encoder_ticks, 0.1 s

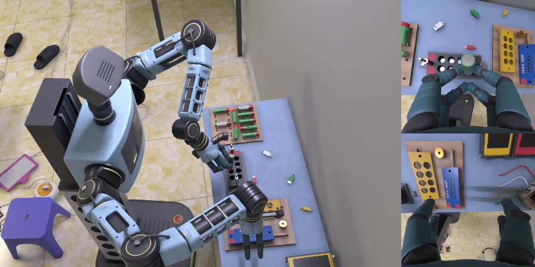R joints 117 49 -113 94 -73 86 -60, 502 -248 154, 0 0 -100, 19 -98 0, 112, tips 19 -66 131, 19 66 131, -19 66 131, -19 -66 131. L joints 121 18 -116 129 -108 70 39, 400 24 102, 51 -1 -86, 22 -96 14, 11, tips 19 14 130, 19 -14 130, -19 -5 130, -19 5 130. Torso joints 619. Base. Camera 531 -813 1411, -14 59 -80, 99 11 -9
3374,2608,763,3122,1214,3032,1370,112,19,-66,131,19,66,131,-19,66,131,-19,-66,131,3421,2257,732,3521,824,2843,2497,11,19,14,130,19,-14,130,-19,-5,130,-19,5,130,619,0,0,2048

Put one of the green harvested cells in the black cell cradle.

3374,2609,763,3122,1214,3032,1370,112,19,-66,131,19,66,131,-19,66,131,-19,-66,131,3400,2124,674,3501,712,2887,2530,0,19,-2,123,19,13,115,-19,20,114,-19,-19,114,619,0,0,2048
